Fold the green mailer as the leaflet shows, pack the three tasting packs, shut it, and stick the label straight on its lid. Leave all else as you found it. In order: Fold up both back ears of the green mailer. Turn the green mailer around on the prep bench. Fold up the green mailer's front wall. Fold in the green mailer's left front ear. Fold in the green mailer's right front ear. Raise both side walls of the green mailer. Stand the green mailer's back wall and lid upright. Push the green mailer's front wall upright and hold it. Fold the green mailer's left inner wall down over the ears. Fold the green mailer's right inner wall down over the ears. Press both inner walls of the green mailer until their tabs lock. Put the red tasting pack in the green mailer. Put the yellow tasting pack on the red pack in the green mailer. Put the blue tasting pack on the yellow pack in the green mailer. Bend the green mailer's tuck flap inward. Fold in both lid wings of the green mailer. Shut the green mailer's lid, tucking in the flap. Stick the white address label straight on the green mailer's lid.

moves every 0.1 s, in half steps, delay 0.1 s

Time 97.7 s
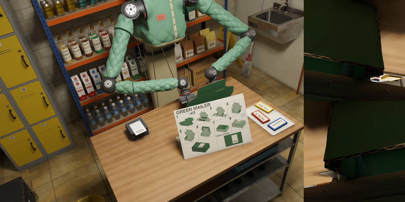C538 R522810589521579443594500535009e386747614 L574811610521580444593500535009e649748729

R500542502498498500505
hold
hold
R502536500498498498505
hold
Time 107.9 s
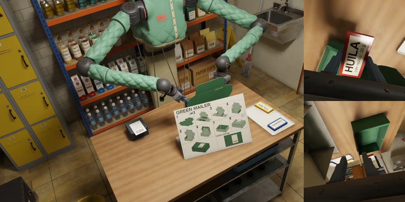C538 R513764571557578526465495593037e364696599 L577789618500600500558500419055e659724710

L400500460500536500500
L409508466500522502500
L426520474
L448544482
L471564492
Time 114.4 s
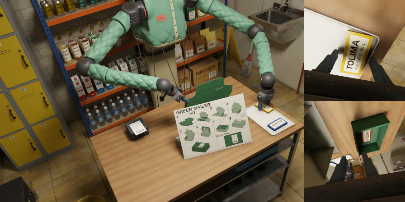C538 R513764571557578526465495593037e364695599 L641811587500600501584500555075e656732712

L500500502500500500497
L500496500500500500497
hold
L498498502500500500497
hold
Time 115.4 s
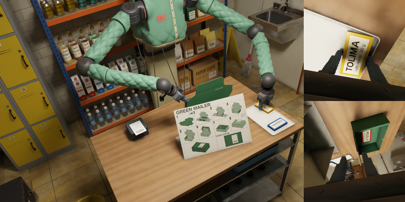C538 R512764571557578526465495593037e364695599 L641812588500600500584500555060e655732712

hold
L498498502500500500497
L498496502
L498496502498500500497
hold
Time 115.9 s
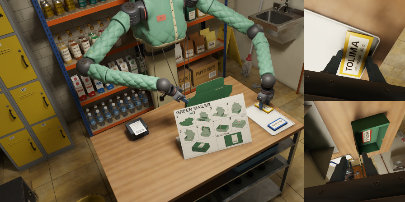C538 R512764571557578526465495594037e364695599 L641812588500600501584500555055e655732712

hold
L500498502500500498497
Le494498480
L500498502500500500500
hold
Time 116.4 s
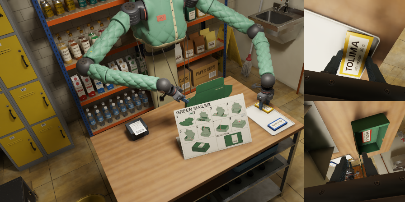C538 R512764571557578526465495593037e364695599 L641812588500600500584500555055e656732712

hold
L498484502
L498464502500504500500
L500430500500520500500
L496402504500536500500
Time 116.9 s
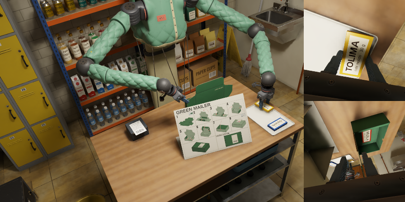C538 R513764571557578526465495593037e364696599 L641808588500600500585500553055e657731712

L482396520500550500500
L459414538500556500500
L439450557500554500500e520476522
L424478571500552500500
L418496577500548500500
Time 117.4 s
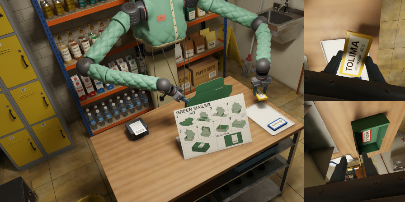C538 R512764571557578526465495593037e364696599 L631788597501600500600499510055e664721718

L416498577502546502500
L414500577502546502500
L414498575500546500500
L410500570500548500500
L407500560502550502500e498504494
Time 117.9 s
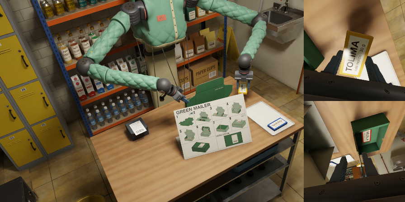C538 R513764571557578526465495593037e364696599 L612788614501600499596499471055e667720728

L399500539502550502500
L395498513500550500500
L393500487500550500500
L395500469500548500500
L394500459500548500500
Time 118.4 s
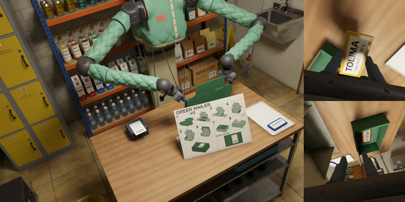C538 R512764571557578526465495593037e364696599 L583789621500600500570500428055e663723721

L398500458500546500500
L396498459500546502500e445516400
L402498460500542502500
L415504467500526500500
L426514474
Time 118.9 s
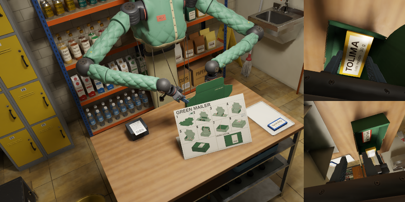C538 R512764571557578526465495593037e364696599 L556789609500600500536500407055e651729697

L450534484
L465552491
L484566497
L496566500
L502552504
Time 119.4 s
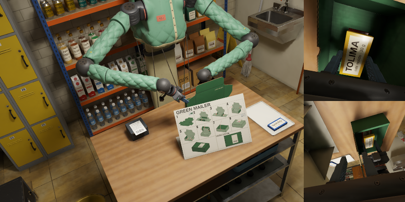C538 R512764571557578526465495593037e364696599 L545800605500600500535500406055e640736689

L502530502
L500516502
L500508502
hold
L502498502500500500517
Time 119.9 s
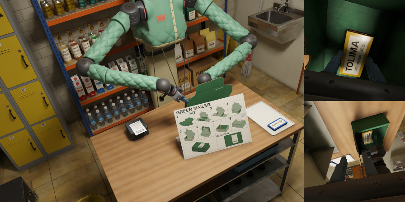C538 R512764571557578526465495594037e364696599 L545809605500600500535500406055e638740690

hold
hold
hold
hold
hold
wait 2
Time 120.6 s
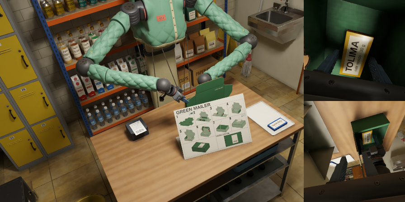C538 R512764571557578526465495593037e364696599 L546809605500600500535500406072e638740690

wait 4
L502498504
hold
hold
hold
L500454502
L504410504e515466483
L521392510498498500500e530454493
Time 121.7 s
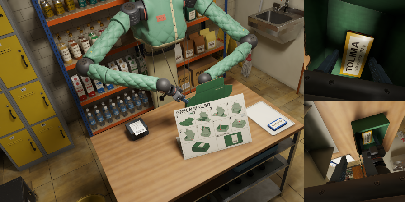C538 R512764571557578526465495593037e364696599 L546807606500600500535500406072e639739690

L544408520500496500503
L571446532
L592478538500498500500
L602498544500496500500
L600500544
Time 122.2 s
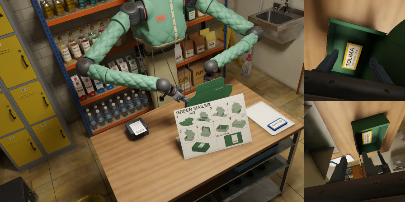C538 R512764571557578526465495593037e364696598 L560788611500600500537500407075e652728698

L602500546
L602500546500498500500
L602498542e542462573
L603498531500496500500e535460561
L592496492
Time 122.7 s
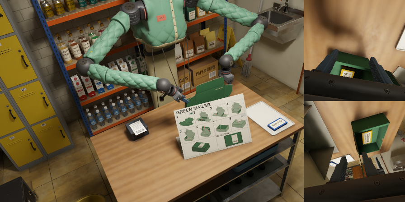C538 R512764571557578526465495594037e364696599 L586789622500600500539500408075e665719720

L582498453500496500500
L568498422
L553498409500498500503
L546496402500498500500
L544498404500498498500
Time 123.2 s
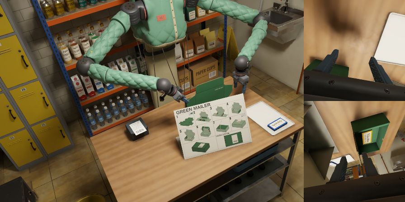C538 R513764571557578526465495594037e364696599 L607789609499600500541500409076e667715719

L542496404500498498500
L544496406498498498500e467502418
L544496404498498498500e465498417
L546498404498496498500
L544498404
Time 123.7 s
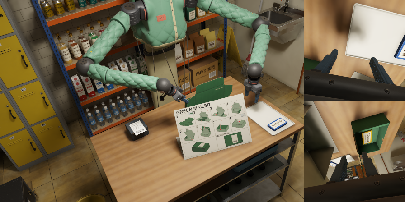C538 R512764571557578526465495593037e364696599 L619789583500600500543501410078e660716702

L544498402
L544498400498498500500
L546498404
L553504409500496498500e429492400
L560510421500496498503e428488404
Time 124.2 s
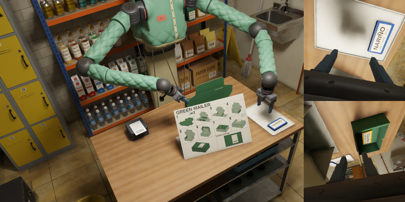C538 R512764571557578526465495594037e363695599 L631790556499600500545501411078e648715682

L574530452e438498427
L579542485498498498500e454508454
L557534505
hold
hold
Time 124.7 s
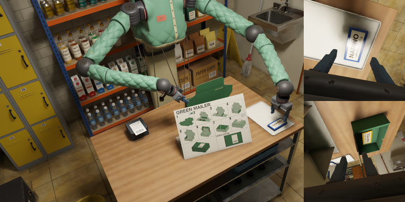C538 R512764571557578526465495593037e363695599 L648797545499600501547501412081e640714670

hold
hold
hold
hold
hold
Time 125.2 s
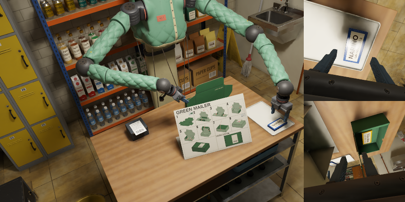C538 R512764571557578526465495594037e363695599 L648797545500600500547500412081e640714670

hold
L502518504498500500497
L502540506
L501552506
L500548504500500498497
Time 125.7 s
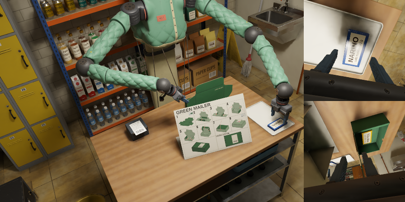C538 R512764571557578526465495594037e363695599 L648803546499600500547500412078e638717670

L500540504
L498528504500500500497
L500518502
L500514504498500500497
L500508504
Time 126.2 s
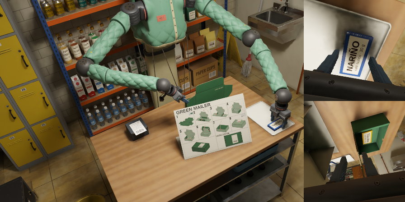C538 R512764571557578526465495593037e363695599 L648813545500600500547500412069e634721668

hold
hold
L500496504500500500497
hold
L500496502500500500497
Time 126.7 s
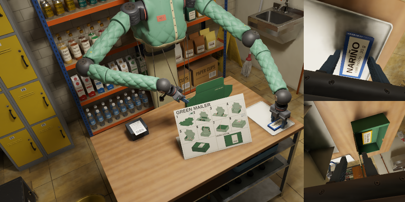C538 R512764571557578526465495593037e363695599 L648814546500600500547500412066e634721668

hold
L498496504500500500497
hold
L500498504500500500497
hold
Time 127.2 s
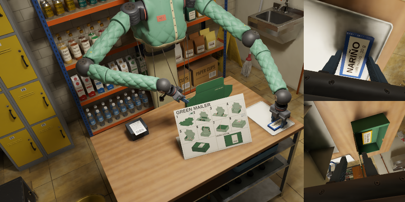C538 R512764571557578526465495593037e363695599 L648813546500600500547500412060e634721668

L500496502500500500497
hold
L500496504500500500497
hold
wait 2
L500482502
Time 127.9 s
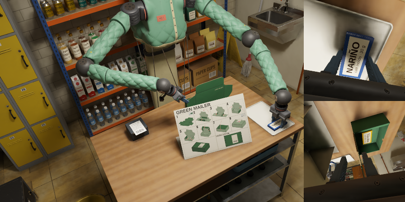C538 R512764571557578526465495593037e363695599 L648814546500600500547500412055e633721668

L500464502
L500430502e505472490
L499404508498502500500e522462498
L490394525
L474412546500504500500
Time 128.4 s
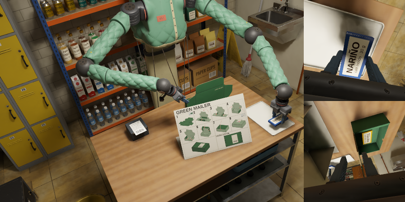C538 R512764571557578526465495593037e363695599 L648801546500600500547499412055e640716671

L458444570
L447474587502502502500
L444492597502502502500e537510563
L442498597500504502500e533510561
L442500597500504502500e527512558
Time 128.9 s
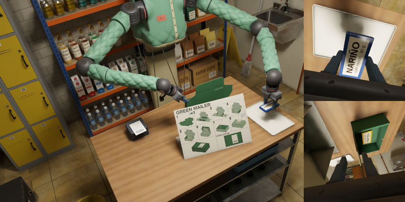C538 R512764571557578526465495594037e363696599 L637788564501600500544499410055e654714690

L440500599e523512556
L438500600502502502500e521508554
L438498600
L438500598500504502500
L440500597
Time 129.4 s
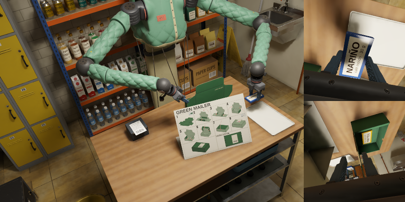C538 R512764571557578526465495594037e363695599 L622788589501600499542499409055e663714708

L440500599502504502500
L438500600
L433500592502502500500e509502533
L427500584500502500500
L413500562500504500500
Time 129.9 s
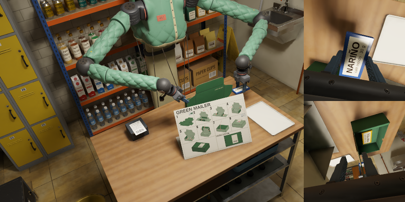C538 R512764571557578526465495594037e364695599 L606789614500600499540499408055e668715723

L399502535
L392502499502504502500
L393502473502504502500
L394502459500504500500
L396502459e444536406
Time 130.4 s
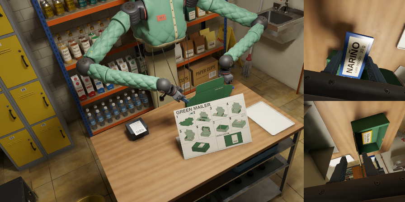C538 R512764571557578526465495593037e364696599 L580789620500600500537500407055e662722715

L394502459500504500500e440534405
L400502460e436532411
L407510464e435534421
L417524471e438534435
L444554483
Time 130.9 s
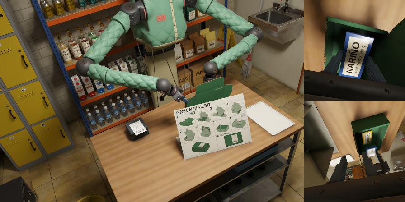C538 R512764571557578526465495593037e364695599 L554791608500600500535500406055e647731693

L475572492
L494562501
L500538504
L502516502
L502508502
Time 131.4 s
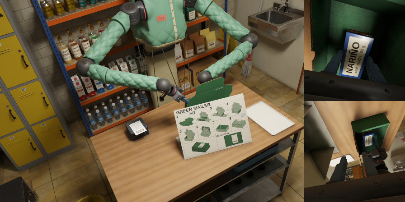C538 R512764571557578526465495593037e364696598 L546805606500600500535500406055e639738690

hold
L500498504500500500517
hold
hold
L502498502
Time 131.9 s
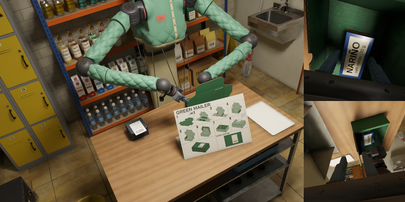C538 R512764571557578526465495594037e364696599 L546807606500600500535500406072e639739690

hold
hold
hold
L500454502500500500497
L500410502
L502388502
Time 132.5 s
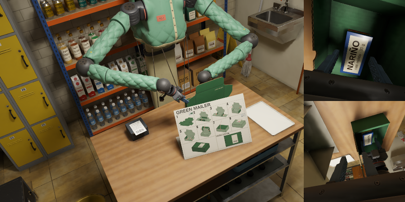C538 R512764571557578526465495593037e364696599 L546801605500600500535500406072e640738690

L502388502
L506390499e514454475
L510390497500500500497
L512390497
L512390499502500502497
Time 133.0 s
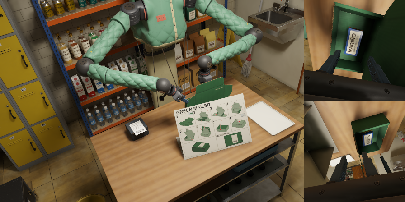C538 R512764571557578526465495593037e364695599 L547773605500600500535499406066e644727685

L514388499
L514392497502500500497
L517402485e511430467
L523410466502500500497e513412461
L535438439e503434466
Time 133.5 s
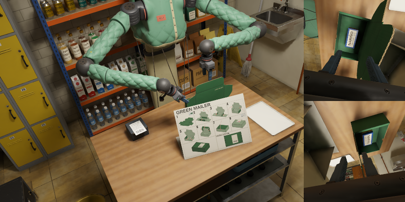C538 R512764571557578526465495594037e364696599 L550748603500600501535501406060e648713680

L540466424500500502497e489466469
L528486447e488488479
L513494483500500500497
L502496502
L500496504498500500497
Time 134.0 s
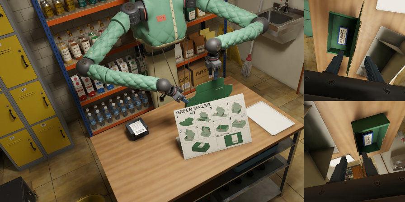C538 R512764571557578526465495593037e364696599 L557740589499600502535502406051e648703675

hold
L500498504500500500497
hold
L502498502500500500497
hold
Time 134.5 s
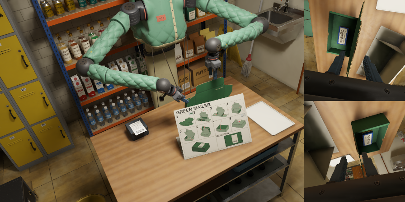C538 R512764571557578526465495594037e364696599 L557739590499600502535502406045e648703674

R504502506498500500493 L500506504500500500488
R517520517498500498500 L500532504
R530538526498500498489 L500558504500500500494
R536548527496500498500 L502572504
R532542525496502498500 L502564504
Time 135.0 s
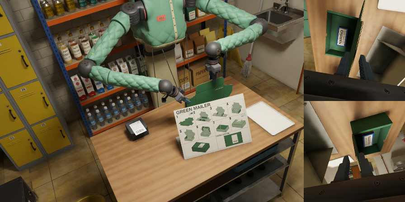C538 R516770574558578525465497593024e366698598 L557748590499600502535502406024e648706676

R517524517e523514492 L502534504
R505504508498500500476 L498508504500500500476
R500494502
hold
hold
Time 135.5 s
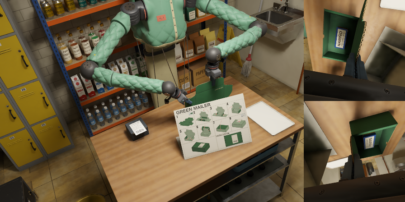C538 R519775576558578523465498594002e369701597 L557755590499600502535502406002e647710677

L502498502496500500500
L500498504488500497500
L501498508477500492500
L499500512463500485500
L497500514450500482500
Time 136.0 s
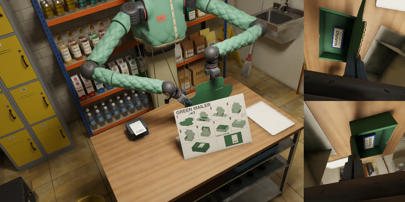C538 R519775576558578523465499594002e369701597 L557755590504599491535490407002e649710679

L495502516444500479500
L497504516442502479500
L497506514442502477500
L497508512442500477500
L497510512442500477500e498532522
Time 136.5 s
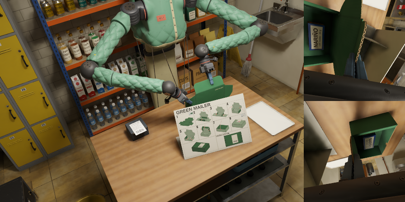C538 R519775576558578522465499594002e369701597 L556756593519583448529444422002e653714687

L497512510444500479500e496534520
L499512510442500477500e492542521
L499512510442500477500e488546519
L501514508444500479500e485542515
L499514506448500480500
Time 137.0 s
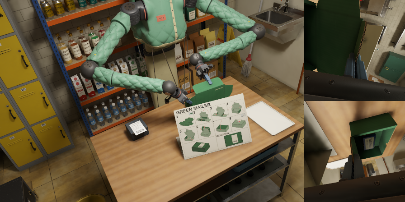C538 R519775576557579522465499594002e369700597 L555759596532535412512406467002e652724694

L498512504454500482500
L498510504465500485500
L500506504479500492500
hold
hold
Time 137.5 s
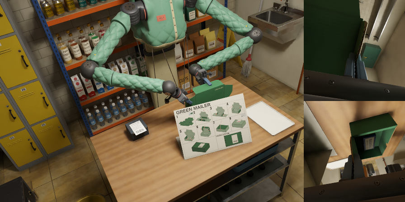C538 R519775576557579522465499594002e369700597 L554761596535502406500400499002e648732696

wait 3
R501492506
hold
hold
R502492506
hold
L502500502504500500500
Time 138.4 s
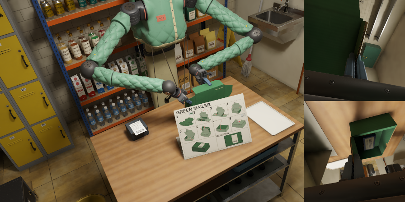C538 R519775576557579522465499594002e369700597 L554761596534502406501400499002e648732696

L504496500525498508500e507482491
L504490498548498518510
L504486498560498523506e517456483
L504486498562500523528e514450477
L502480498562500523500
